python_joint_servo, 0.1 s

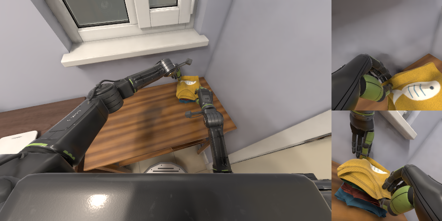R joints -4 3 -5 114 -8 -34 13, 524 -184 74, 63 4 -78, 78 -3 63, 19, tips 16 32 123, 21 64 124, 4 67 125, -13 63 122, -28 65 109. L joints 68 1 -77 52 38 -46 72, 663 -91 92, 9 -39 -91, -100 -5 -7, 4, tips 16 -40 122, 21 -60 124, 5 -59 125, -12 -56 121, -28 -58 109. Torso joints 420. Base. Head 0 57. Camera 92 -1 595, 54 0 -84, 0 -100 0
right.servo_j([-0.070, 0.048, -0.093, 1.988, -0.132, -0.595, 0.220])
right.gripper.move(0.019)
right.move_thumb(0.016, 0.032, 0.123)
right.move_index(0.021, 0.064, 0.124)
right.move_middle(0.004, 0.067, 0.125)
right.move_ring(-0.013, 0.063, 0.122)
right.move_little(-0.028, 0.065, 0.109)
left.servo_j([1.194, 0.018, -1.343, 0.914, 0.670, -0.807, 1.252])
left.gripper.move(0.004)
left.move_thumb(0.016, -0.040, 0.122)
left.move_index(0.021, -0.060, 0.124)
left.move_middle(0.005, -0.059, 0.125)
left.move_ring(-0.012, -0.056, 0.121)
left.move_little(-0.028, -0.058, 0.109)
torso.move(0.420)
base.move(0.000, 0.000, 0.000)
head.move(0.001, 1.002)

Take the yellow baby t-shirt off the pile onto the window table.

right.servo_j([-0.068, 0.062, -0.103, 1.989, -0.145, -0.597, 0.247])
right.gripper.move(0.011)
right.move_thumb(0.016, 0.038, 0.122)
right.move_index(0.021, 0.062, 0.124)
right.move_middle(0.004, 0.066, 0.125)
right.move_ring(-0.013, 0.061, 0.122)
left.gripper.move(0.000)
left.move_thumb(0.016, -0.048, 0.119)
left.move_index(0.021, -0.055, 0.123)
left.move_middle(0.005, -0.056, 0.123)
left.move_little(-0.028, -0.059, 0.109)
